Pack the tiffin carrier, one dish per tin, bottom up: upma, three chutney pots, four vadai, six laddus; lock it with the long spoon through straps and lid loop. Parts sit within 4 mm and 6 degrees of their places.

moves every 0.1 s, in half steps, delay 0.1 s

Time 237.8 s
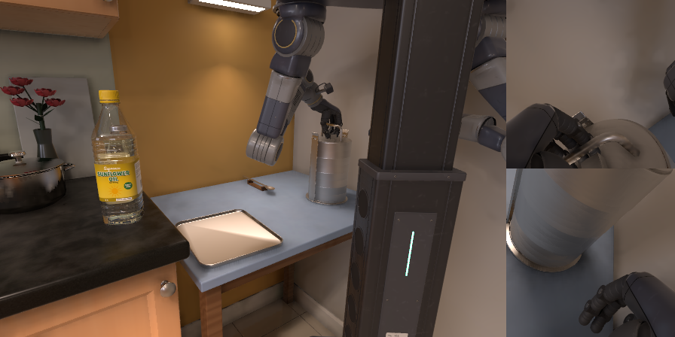C515 R609574482504599484478517596025t515526624i523567625m506567625r490540566l479539559e650528397 L573538512512599501414511450023t515472623i520434625m504433625r488439622l473437609e510538453

L500494497
L500490497
L500488497
L494490508
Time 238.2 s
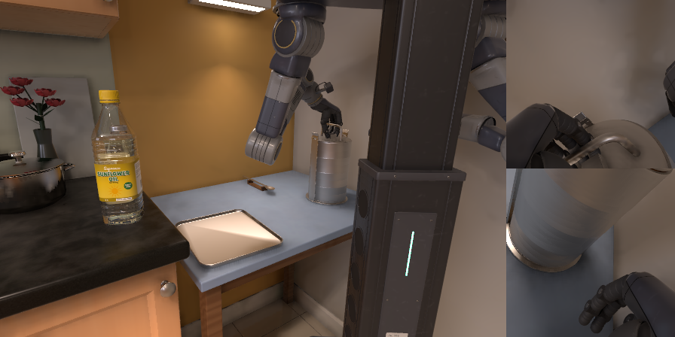C515 R609574482504599484478517596025t515526624i523567625m506567625r490540566l479539559e650528397 L574537512512599500414511450023t515473624i521434625m504434625r488439622l473437609e509538454

L484492524
L472490543
L467488552
L478490535
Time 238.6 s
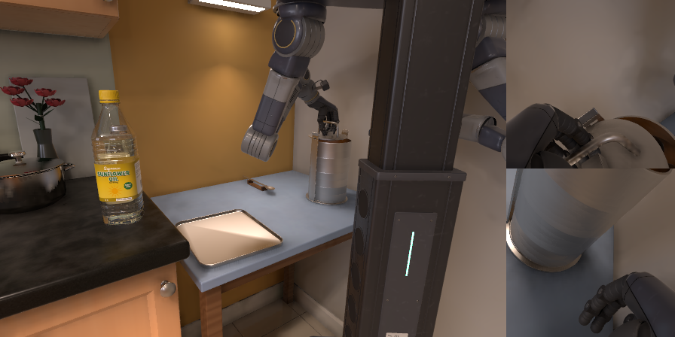C515 R609574482504599484478517596025t515526624i523567625m506567625r490540566l479539559e650528397 L570535518512599501414511450023t516473624i521434625m504434625r488439622l473437609e505535459

hold
L500498497
hold
hold
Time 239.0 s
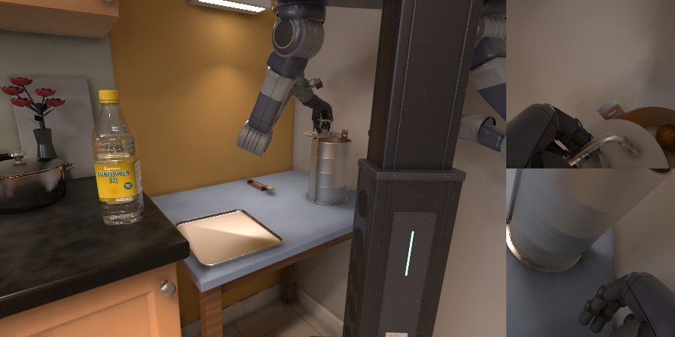C515 R609574482504599484478517596025t515526624i523567625m506567625r490540566l479539559e650528397 L567534522512599501414511450023t516473624i521434625m504434625r488439622l473437609e502534463

hold
L499500499
L499502499
hold
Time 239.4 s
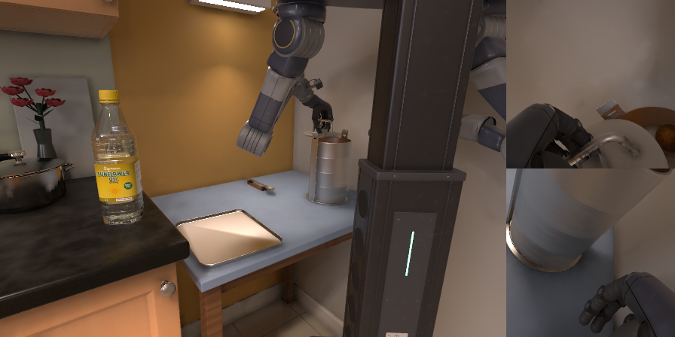C515 R609574482504599484478517596025t515526624i523567625m506567625r490540566l479539559e650528397 L567534522512599501414511450023t516473624i521434625m504434625r488439622l473437609e503534463

hold
hold
L507504487497502500500
L516508476
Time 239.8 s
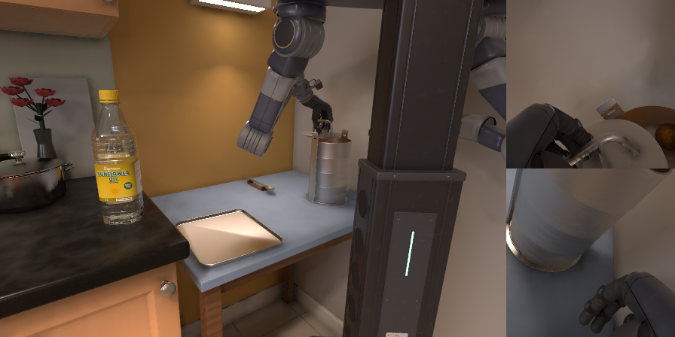C515 R609574482504599484478517596025t515526624i523567625m506567625r490540566l479539559e650528397 L567534522512599501414511450023t516473624i521434625m504434625r488439622l473437609e503534462

L519508471500502500500
L518504469503500503500
L516502471506500503500
L516500473506500503500e510508482
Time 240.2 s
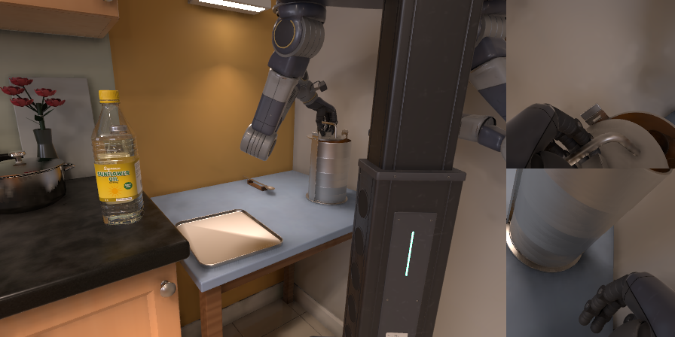C515 R609574482504599484478517596025t515526624i523567625m506567625r490540566l479539559e650528397 L571536517511599500413510451023t516473624i521434625m504434625r488439622l473437609e506536458

L512500478506500503500e506504486
L509500483e507504487
L506500489500500500500
L503504492496500499500
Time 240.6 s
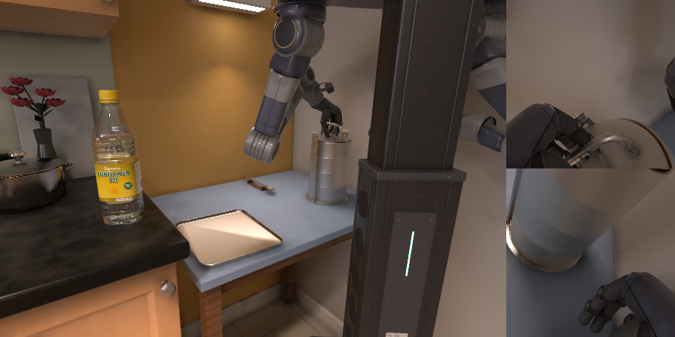C515 R609574482504599484478517596025t515526624i523567625m506567625r490540566l479539559e650528397 L573537513510599504413510452023t516473624i521434625m504434625r488439622l473437609e508537454

L501506496494500497500t500483495i500512496m500506498
L499504501494500497500
L497504503494500497500
L497504500
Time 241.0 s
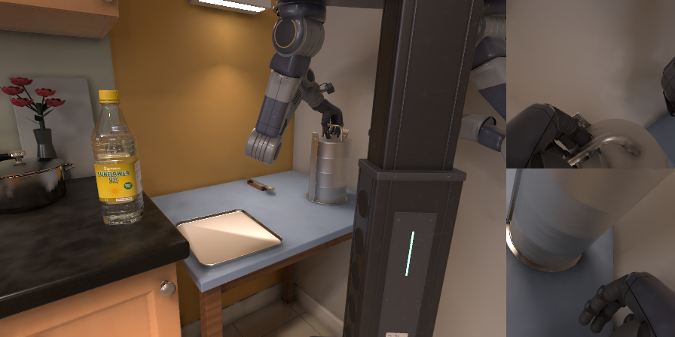C515 R609574482504599484478517596025t515526624i523567625m506567625r490540566l479539559e650528397 L574538512511599500413510451023t515473624i521435625m504434625r488439622l473437609e509538454

L497502500
hold
hold
L499498499500498500500
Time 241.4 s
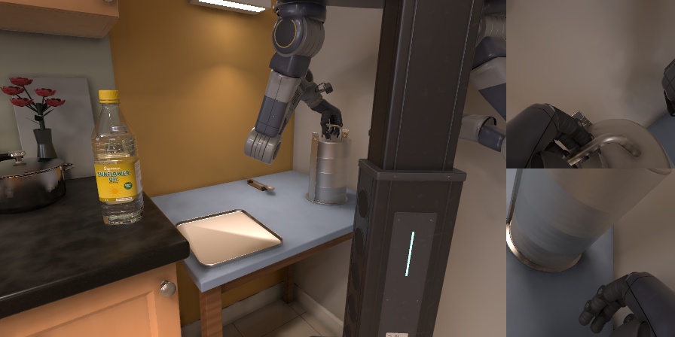C515 R609574482504599484478517596025t515526624i523567625m506567625r490540566l479539559e650528397 L574538512512599499413510451023t515473624i521435625m504434625r488439622l473437609e508537454

L499496499500496500500
L501496496500496500500
L503498494
L503500494
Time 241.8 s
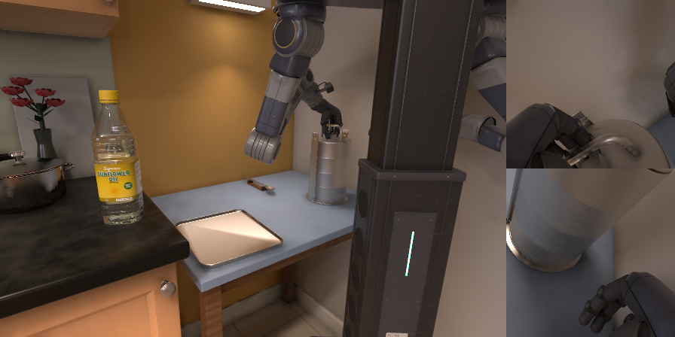C515 R609574482504599484478517596025t515526624i523567625m506567625r490540566l479539559e650528397 L574538512512599499414509449023t515473624i521435625m504434625r488439622l473437609e508538454

L501502496
hold
L499502499
hold
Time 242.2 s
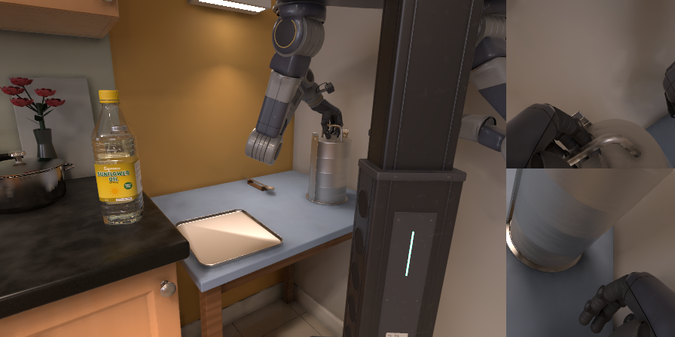C515 R609574482504599484478517596025t515526624i523567625m506567625r490540566l479539559e650528397 L574538512512599499414510449023t515473624i521435625m504434625r488439622l473437609e509538454

hold
hold
hold
hold
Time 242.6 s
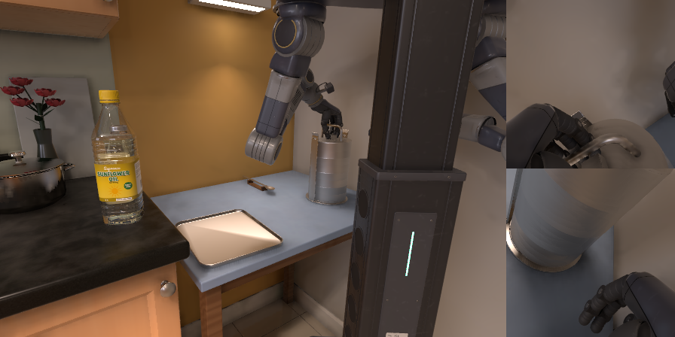C515 R609574482504599484478517596025t515526624i523567625m506567625r490540566l479539559e650528397 L574538512512599499414509449023t515473624i521435625m504434625r488439622l473437609e509538454

hold
hold
hold
Lt502483496
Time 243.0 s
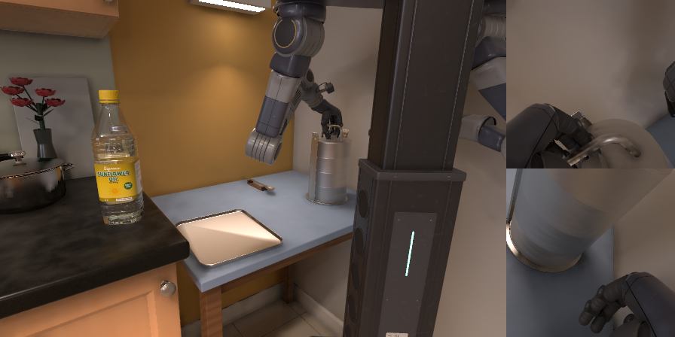C515 R609574482504599484478517596025t515526624i523567625m506567625r490540566l479539559e650528397 L574538512512599499414509449023t515473624i521435625m504434625r488439622l473437609e509538454

hold
L499500499
L499498499
L499498501
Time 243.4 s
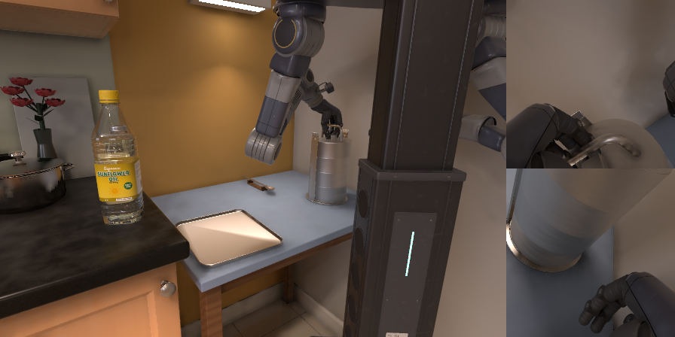C515 R609574482504599484478517596025t515526624i523567625m506567625r490540566l479539559e650528397 L574538512512599498414509449023t515473624i521435625m504434625r488439622l473437609e509538454

L497498503
L497498503
L496498504
hold
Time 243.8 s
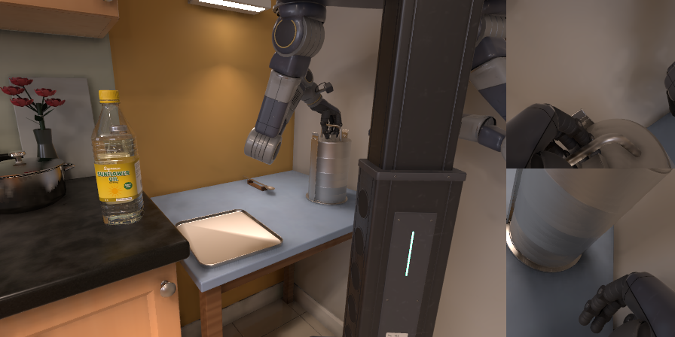C515 R609574482504599484478517596025t515526624i523567625m506567625r490540566l479539559e650528397 L573538513512599498414509449023t515473624i521435625m504434625r488439622l473437609e508537454

hold
hold
L500500497
L501500496
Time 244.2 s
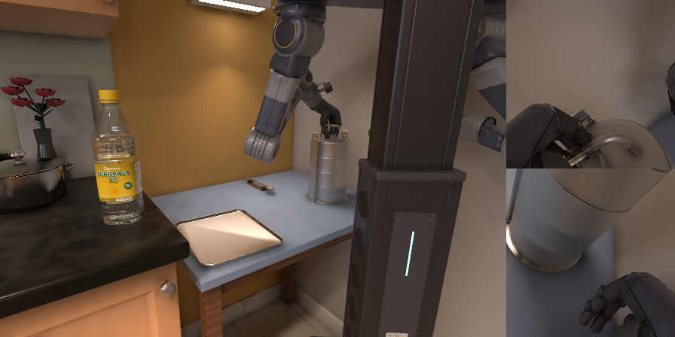C515 R609574482504599484478517596025t515526624i523567625m506567625r490540566l479539559e650528397 L573538513512599498414509449023t516473624i521435625m504434625r488439622l473437609e508537455

hold
hold
hold
hold
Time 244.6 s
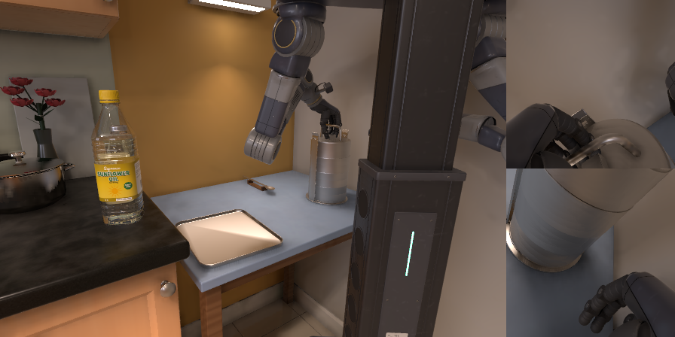C515 R609574482504599484478517596025t515526624i523567625m506567625r490540566l479539559e650528397 L573538513512599499414509449023t515473624i521435625m504434625r488439622l473437609e508537455

hold
hold
hold
hold
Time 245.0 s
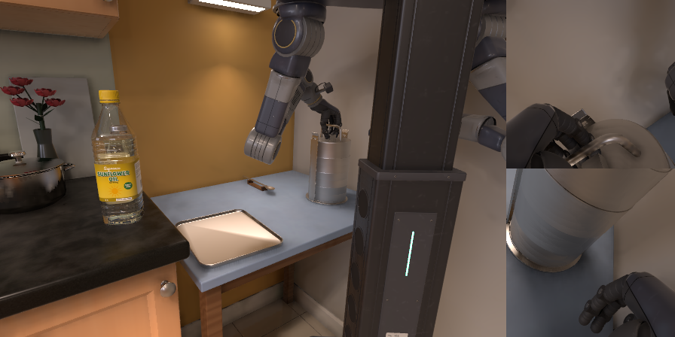C515 R609574482504599484478517596025t515526624i523567625m506567625r490540566l479539559e650528397 L573538513512599499414509449023t515473624i521435625m504434625r488439622l473437609e508537455

hold
hold
hold
hold
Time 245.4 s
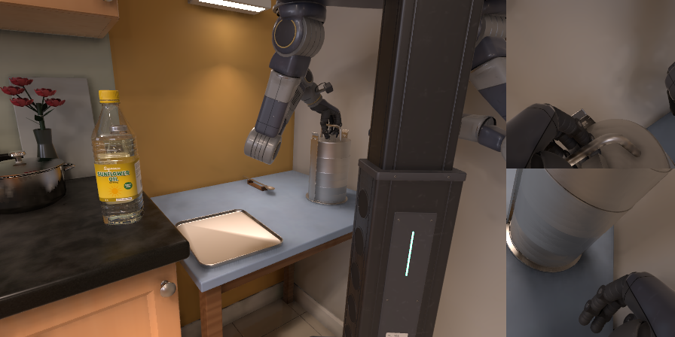C515 R609574482504599484478517596025t515526624i523567625m506567625r490540566l479539559e650528397 L573538513512599498414509449023t515473624i521435625m504434625r488439622l473437609e508537455

hold
hold
hold
hold
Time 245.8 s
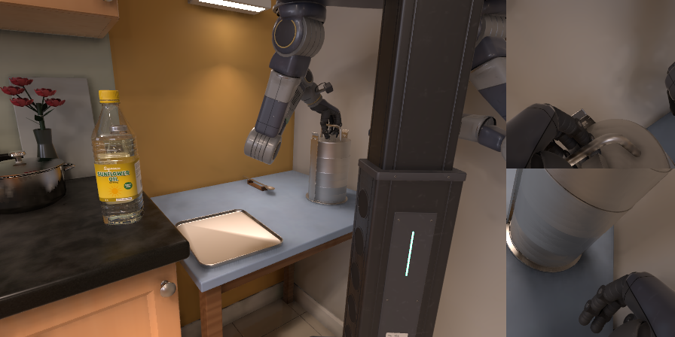C515 R609574482504599484478517596025t515526624i523567625m506567625r490540566l479539559e650528397 L573538513512599498414509449023t515473624i521435625m504434625r488439622l473437609e508537455

hold
hold
hold
hold
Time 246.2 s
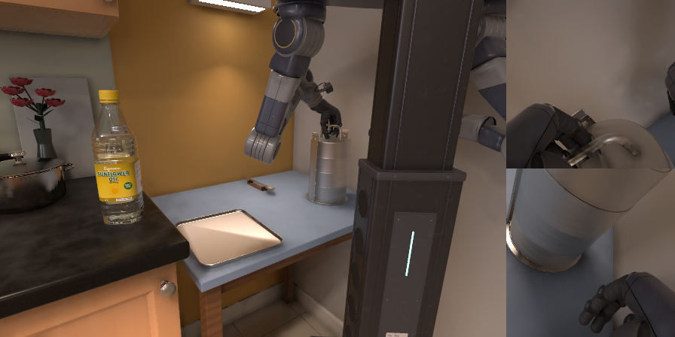C515 R609574482504599484478517596025t515526624i523567625m506567625r490540566l479539559e650528397 L573538513512599498414509449023t515473624i521435625m504434625r488439622l473437609e508537455

hold
hold
hold
hold
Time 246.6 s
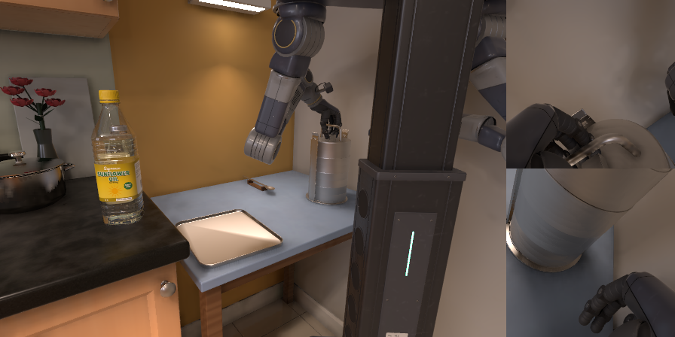C515 R609574482504599484478517596025t515526624i523567625m506567625r490540566l479539559e650528397 L573538513512599498414509449023t515473624i521435625m504434625r488439622l473437609e508537455

hold
hold
hold
hold
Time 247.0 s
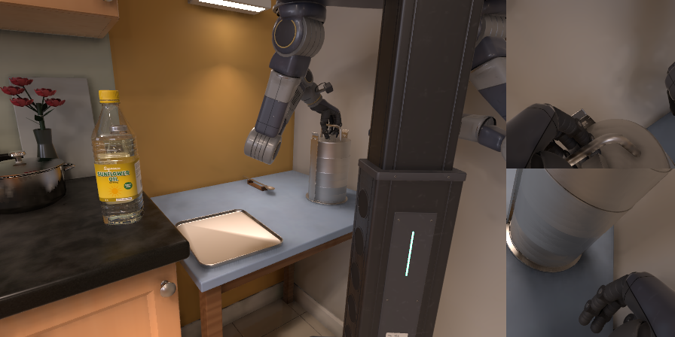C515 R609574482504599484478517596025t515526624i523567625m506567625r490540566l479539559e650528397 L573538513512599498414509449023t515473624i521435625m504434625r488439622l473437609e508537455

hold
hold
hold
hold
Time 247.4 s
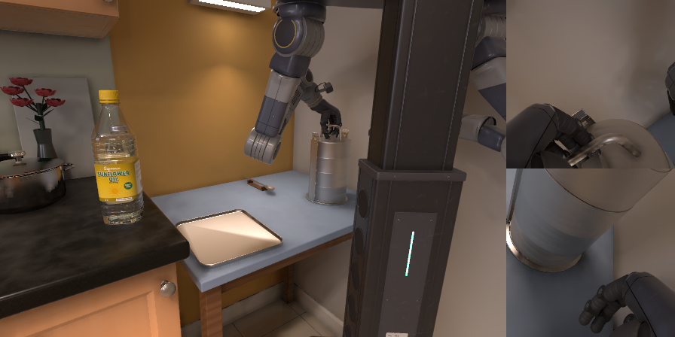C515 R609574482504599484478517596025t515526624i523567625m506567625r490540566l479539559e650528397 L573538513512599498414509449023t515473624i521435625m504434625r488439622l473437609e508537455

hold
hold
hold
hold
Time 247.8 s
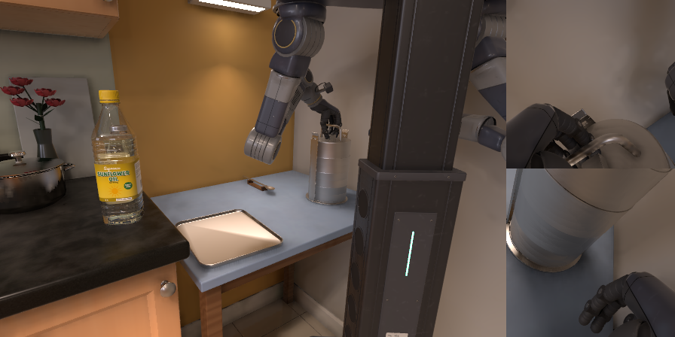C515 R609574482504599484478517596025t515526624i523567625m506567625r490540566l479539559e650528397 L573538513512599498414509449023t515473624i521435625m504434625r488439622l473437609e508537455

hold
hold
hold
hold
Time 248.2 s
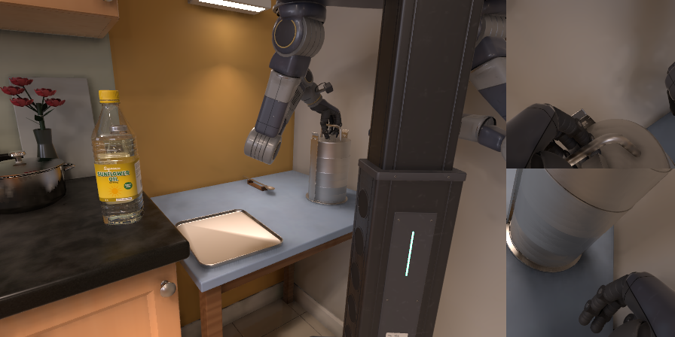C515 R609574482504599484478517596025t515526624i523567625m506567625r490540566l479539559e650528397 L573538513512599498414509449023t515473624i521435625m504434625r488439622l473437609e508537455

hold
hold
hold
hold
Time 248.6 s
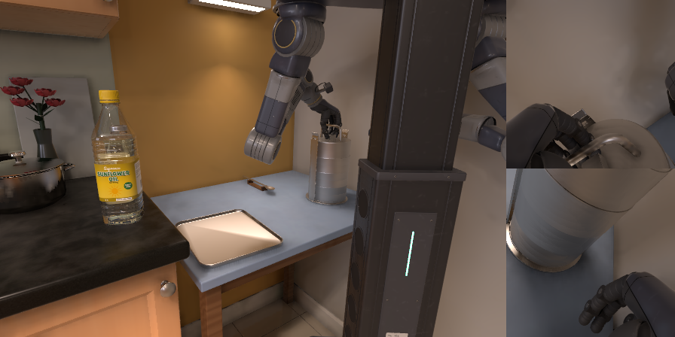C515 R609574482504599484478517596025t515526624i523567625m506567625r490540566l479539559e650528397 L573538513512599498414509449023t515473624i521435625m504434625r488439622l473437609e508537455

hold
hold
hold
hold
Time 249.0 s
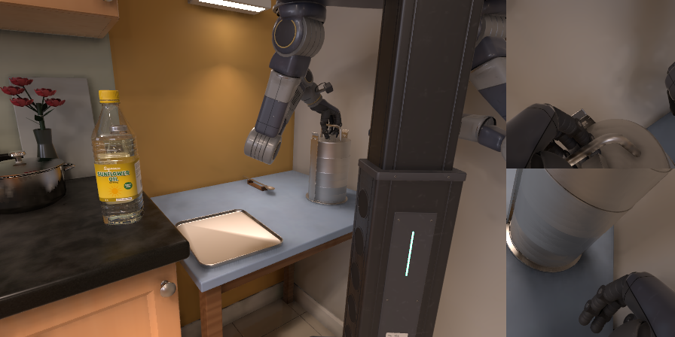C515 R609574482504599484478517596025t515526624i523567625m506567625r490540566l479539559e650528397 L573538513512599498414509449023t515473624i521435625m504434625r488439622l473437609e508537455

hold
hold
hold
hold
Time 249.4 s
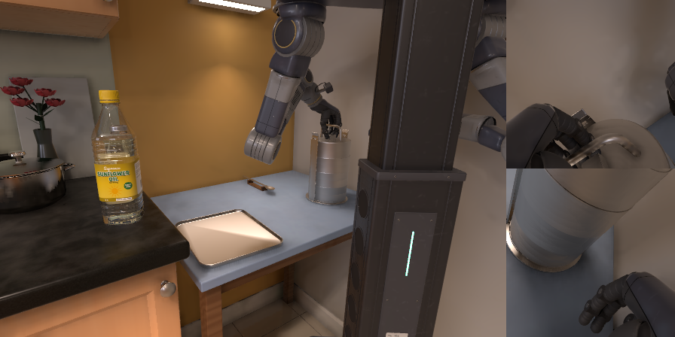C515 R609574482504599484478517596025t515526624i523567625m506567625r490540566l479539559e650528397 L573538513512599498414509449023t515473624i521435625m504434625r488439622l473437609e508537455

hold
hold
hold
hold
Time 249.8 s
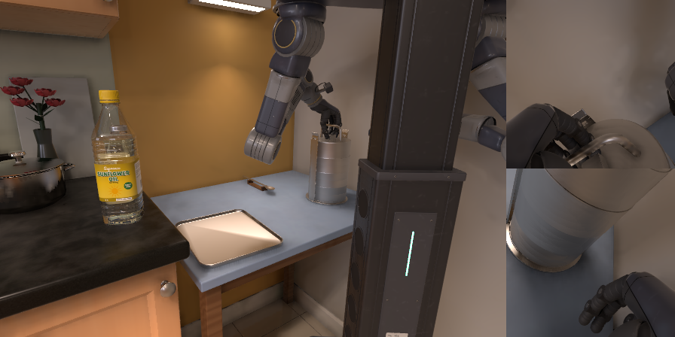C515 R609574482504599484478517596025t515526624i523567625m506567625r490540566l479539559e650528397 L573538513512599498414509449023t515473624i521435625m504434625r488439622l473437609e508537455

hold
hold
hold
hold
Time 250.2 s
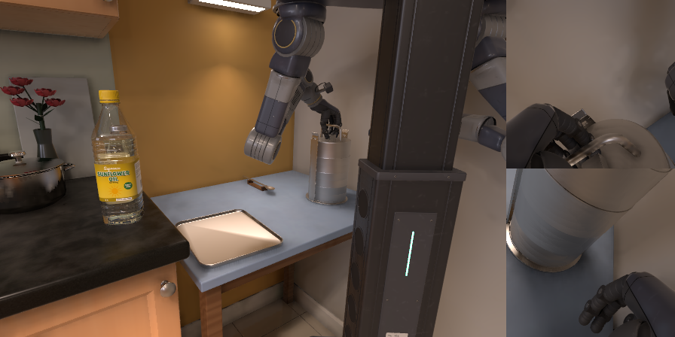C515 R609574482504599484478517596025t515526624i523567625m506567625r490540566l479539559e650528397 L573538513512599498414509449023t515473624i521435625m504434625r488439622l473437609e508537455

hold
Lt501489498i500508498m500504499
L499498499t500497500i500502500m500501500
Lt500501500i500499500m500499500r500499500l500499500
Lt500502500i500498500m500498500r500497500l500497500
Lt500503500i500497500m500496500r500496500l500496500
Lt500505500i500495500m500495500r500492500l500492500
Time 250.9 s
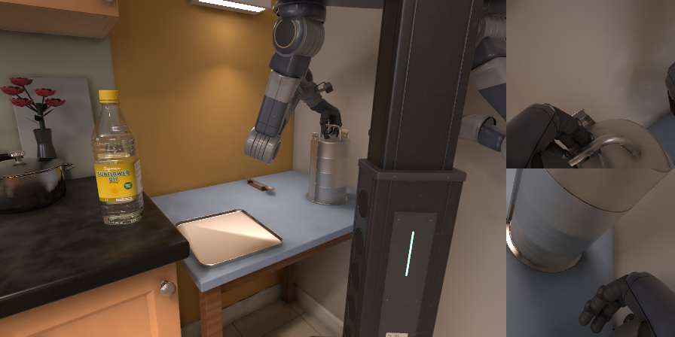C515 R609574482504599484478517596025t515526624i523567625m506567625r490540566l479539559e650528397 L573538513512599499414509449028t515475625i521432625m504432625r488437622l473435610e508537455

Lt500509500i500492500m500492500r500487500l500487500
Lt500510500l500488500
hold
Lt500506499
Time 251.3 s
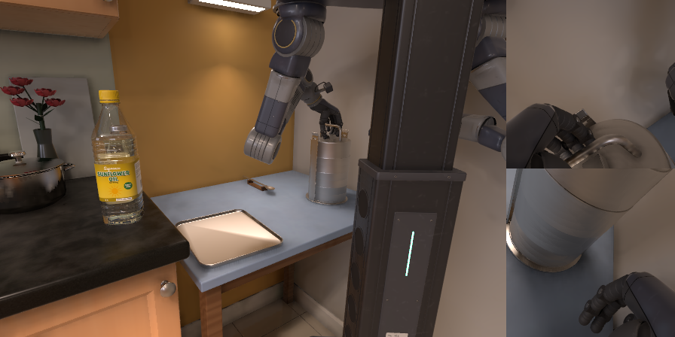C515 R609574482504599484478517596025t515526624i523567625m506567625r490540566l479539559e650528397 L573538513512599499414509449043t515482624i521425625m504424625r488424622l473422610e508537455

hold
R499490499e500490500 L500490497e500490500
R499472499e500474500 L500474497t500501500e500474500
R501458499e500462500 L500458497t500497501e499460501
